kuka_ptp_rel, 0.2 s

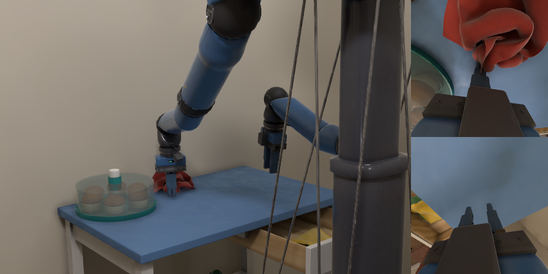R joints -3 0 114 -1 -107 -72, 451 -200 914, 13 -1 -99, 96 -26 12, 34. L joints -16 46 29 0 -75 -8, 643 57 835, 0 0 -100, -40 -91 0, 2. Torso joints 736. Base. Camera -984 1012 1401, 81 -55 -20, -56 -83 -3

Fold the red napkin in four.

R: PTP_REL {A1 -0.02, A2 0.10, A3 -0.04, A4 0.00, A5 -0.06, A6 0.02}
L: PTP_REL {A1 -0.02, A2 -0.49, A3 1.29, A4 0.00, A5 -0.80, A6 0.02}
L: GRIP(5.0)
